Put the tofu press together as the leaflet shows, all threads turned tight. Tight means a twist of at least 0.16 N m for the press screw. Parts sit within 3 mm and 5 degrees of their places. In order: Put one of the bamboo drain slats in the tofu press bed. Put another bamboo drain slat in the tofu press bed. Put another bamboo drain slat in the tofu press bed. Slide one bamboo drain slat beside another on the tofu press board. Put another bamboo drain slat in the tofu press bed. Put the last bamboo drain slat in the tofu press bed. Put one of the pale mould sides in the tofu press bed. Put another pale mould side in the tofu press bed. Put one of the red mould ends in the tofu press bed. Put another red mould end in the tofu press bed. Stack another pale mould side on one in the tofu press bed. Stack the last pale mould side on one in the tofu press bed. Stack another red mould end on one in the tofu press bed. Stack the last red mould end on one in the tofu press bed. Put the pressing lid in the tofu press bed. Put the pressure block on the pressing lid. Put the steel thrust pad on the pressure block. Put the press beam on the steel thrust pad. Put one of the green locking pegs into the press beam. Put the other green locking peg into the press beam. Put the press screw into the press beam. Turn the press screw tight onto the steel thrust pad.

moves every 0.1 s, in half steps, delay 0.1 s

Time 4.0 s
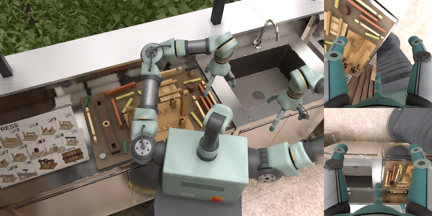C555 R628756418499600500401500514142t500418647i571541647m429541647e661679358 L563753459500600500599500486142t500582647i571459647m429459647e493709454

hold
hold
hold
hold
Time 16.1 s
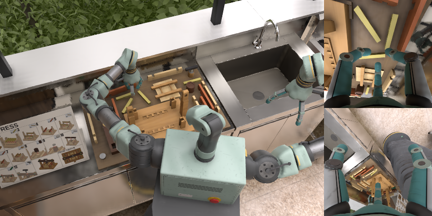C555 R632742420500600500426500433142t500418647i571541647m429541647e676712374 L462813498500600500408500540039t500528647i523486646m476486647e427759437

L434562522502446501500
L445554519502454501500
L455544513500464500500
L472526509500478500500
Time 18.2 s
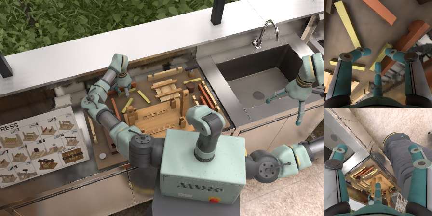C555 R632742420500600500426500433142t500418647i571541647m429541647e676712374 L451822502500600500400500510039t500528647i523486646m476486647e427763436

L536464486483502493500t500512500i511494500m489494500
L535478488485502494500t500520500i518490500m482490500
L524490491489502496500t500525500i522487500m478487500
Lt500526500i524486500m476486500
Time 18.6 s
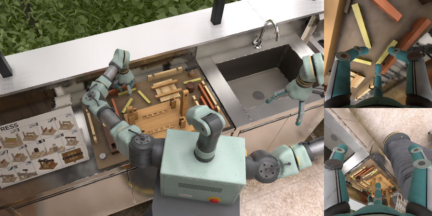C555 R632742420500600500426500433142t500418647i571541647m429541647e676712374 L456817500503600492401504511067t500542647i536480647m465480647e430760439

Lt500526500i524486500m475486500
Lt500521500i522487500m478487499
Lt500513500
Lt500509499i507496499
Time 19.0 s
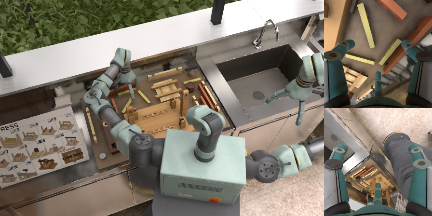C555 R632742420500600500426500433142t500418647i571541647m429541647e676712374 L457817500504599490401505511131t500573647i564463647m436463647e430760439

Lt500505499
hold
Lt500501500
Lt500499500
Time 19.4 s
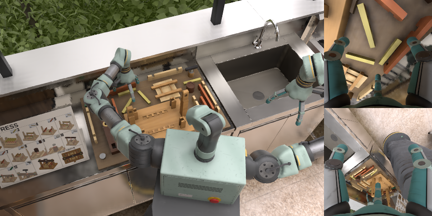C555 R632742420500600500426500433142t500418647i571541647m429541647e676712374 L457817500504599490401505511141t500580646i568461647m432461647e430760439

Lt500499500
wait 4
L498512496
L498526496
L496540495501498498500
L498546496t500495500i496502500m504502500
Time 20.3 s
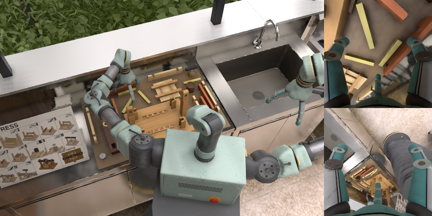C555 R632742420500600500426500433142t500418647i571541647m429541647e676712374 L457820500504599490401505511141t500579646i568461646m432461647e431762439

L499546497t500488500i489506500m510506500
L499542497t500488500m510506500
L501528498502500501500t500491500i496502500m508505500
Lt500497500i497502500
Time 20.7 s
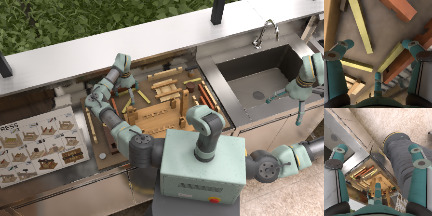C555 R632742420500600500426500433142t500418647i571541647m429541647e676712374 L457826500505599491401506510120t500568646i558466647m441465647e431765438

Lt500503501i497502501m504504501
Lt500502502i495503501m505505502
L499500497m504505501
Lt500494501i495503500m504505501
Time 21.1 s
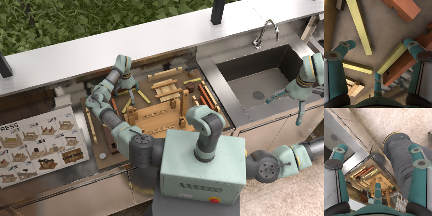C555 R632742420500600500426500433142t500418647i571541647m429541647e676712374 L457828500504600491401505511119t500573647i554469648m443466647e431766438

hold
Lt500495500
L499494497m503505500
L501480498
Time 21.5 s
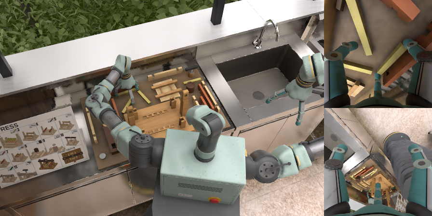C555 R632742420500600500426500433142t500418647i571541647m429541647e676712374 L457828500504600491401505511115t500571647i551471647m442466647e431766438

L502460497
L509436493500508500500
L517418487500516500500
L532422477498528499500
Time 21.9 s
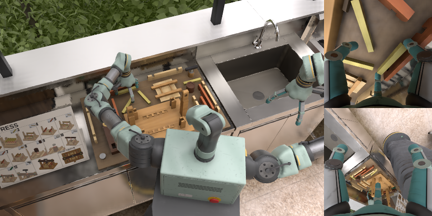C555 R632742420500600500426500433142t500418647i571541647m429541647e676712374 L458821499504600491401505514115t500571647i551471647m442466646e430762438

L546430469498538499500
L554444462497546501500
L558450460497550501500
L559454458497552501500
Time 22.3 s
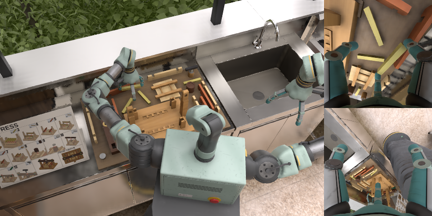C555 R632742420500600500426500433142t500418647i571541647m429541647e676712374 L464812495502599490405505531115t500571647i551471647m442466646e429758439

L559454458498552499500
L557458457498552499500
L554462455498550499500
L551468453498550499500
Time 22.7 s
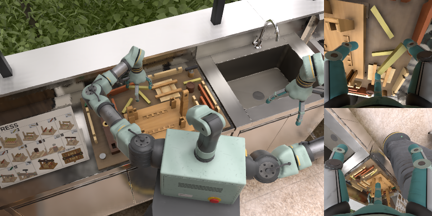C555 R632742420500600500426500433142t500418647i571541647m429541647e676712374 L474805488499599489419505559115t500571647i551471647m442466646e430753441

L547476451498550499500
L544484449500552500500
L541492445499552502500m504506501
L536498442497552501500
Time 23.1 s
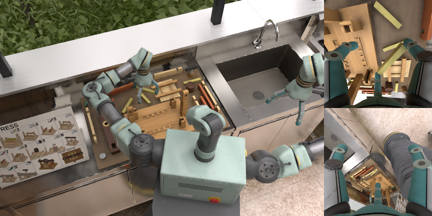C555 R632742420500600500426500433142t500418647i571541647m429541647e676712374 L481802481495599489438506578115t500571647i551471647m442466646e430750441

L533504440497550501500
L527512437498550499500
L524520435498550499500
L522528432498550499500
